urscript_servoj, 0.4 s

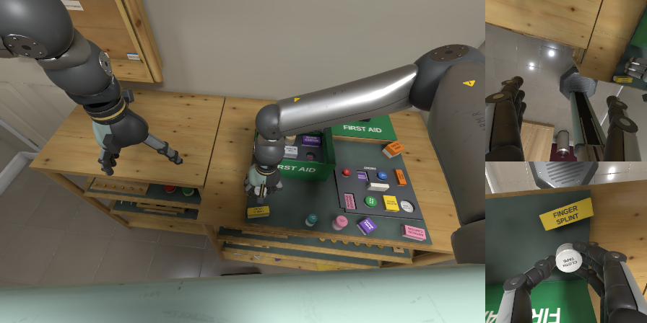R joints 90 21 -116 108 -66 -9 95, 434 -80 905, 1 0 -100, 16 99 0, 36, tips 0 -23 144, 23 19 145, 0 30 147, -23 20 145. L joints 132 45 -120 131 -72 22 -98, 409 211 1141, 0 0 -100, 0 -100 0, 126, tips 0 76 145, 23 -74 147, 0 -74 147, -23 -74 147. Torso joints 837. Base. Camera 126 -2 1551, 55 -3 -83, -5 -100 0
servoj([1.5667, 0.3691, -2.0183, 1.8908, -1.1434, -0.1535, 1.6545]) # right
rq_move(183) # right
set_thumb([0.000, -0.023, 0.144]) # right
set_index([0.023, 0.019, 0.145]) # right
set_middle([0.000, 0.030, 0.147]) # right
set_ring([-0.023, 0.020, 0.145]) # right
servoj([2.3020, 0.7854, -2.0977, 2.2937, -1.2544, 0.3854, -1.7057]) # left
rq_move(0) # left
set_thumb([0.000, 0.076, 0.145]) # left
set_index([0.023, -0.074, 0.147]) # left
set_middle([0.000, -0.074, 0.147]) # left
set_ring([-0.023, -0.074, 0.147]) # left
set_torso([0.837])
set_base([0.000, 0.000, 0.0000])

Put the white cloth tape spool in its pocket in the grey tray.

servoj([1.6636, 0.5198, -1.9877, 2.0373, -1.2034, -0.1045, 1.7865]) # right
rq_move(211) # right
set_thumb([0.000, -0.019, 0.143]) # right
set_index([0.023, 0.022, 0.145]) # right
set_middle([0.000, 0.020, 0.145]) # right
set_ring([-0.023, 0.021, 0.146]) # right
servoj([2.2995, 0.7833, -2.0980, 2.2939, -1.2528, 0.3826, -1.7036]) # left
set_torso([0.838])
set_base([0.000, 0.000, 0.0001])
